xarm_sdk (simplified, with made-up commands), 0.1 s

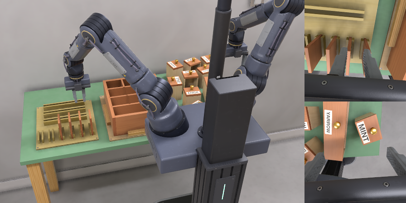R 320 -256 245, 0 0 -100, 1 -100 0, 110. L 364 487 158, 0 0 -100, -1 -100 0, 28. Base. Camera -1039 509 1147, 78 -21 -59, -26 -97 0
right.set_servo_cartesian([319.6, -256.1, 245.1, 179.9, 0.1, 0.5])
right.set_gripper_position(850)
left.set_servo_cartesian([363.9, 486.8, 157.6, 179.7, -0.1, -0.8])
left.set_gripper_position(213)
base.move(0.0, 0.0, 0.0)

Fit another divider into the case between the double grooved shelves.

right.set_servo_cartesian([319.5, -256.3, 245.0, 179.9, 0.2, 0.5])
left.set_servo_cartesian([340.6, 537.6, 156.3, 179.9, -0.1, -0.7])
base.move(0.1, 0.0, 0.0)
